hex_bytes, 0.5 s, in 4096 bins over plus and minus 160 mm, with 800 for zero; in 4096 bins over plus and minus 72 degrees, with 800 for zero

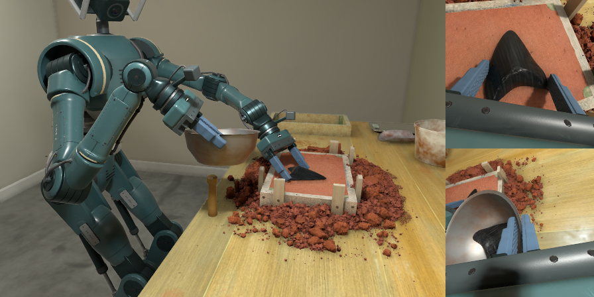R -7 210 728, 76 65 0, -12 15 -98, 9. L 203 361 938, 54 71 -46, -65 0 -76, 91. Camera 1240, 0 30 95, 100 0 0

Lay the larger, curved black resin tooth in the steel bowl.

800800800800800800FF5A288475A17897FD8794CF
